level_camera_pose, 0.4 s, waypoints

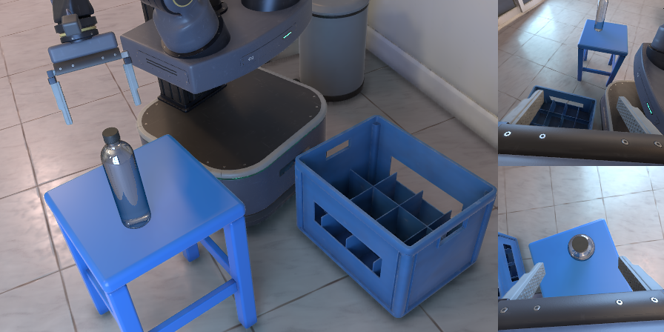R -300 543 798, 16 90 -41, -93 0 -37, 110. L 259 494 1169, -54 62 -57, -71 3 71, 110. Camera 1211, -5 66 75, 100 8 0
R425636449516590459407500463110 L565623542446562443429503571110

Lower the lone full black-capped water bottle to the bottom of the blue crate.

R425639448
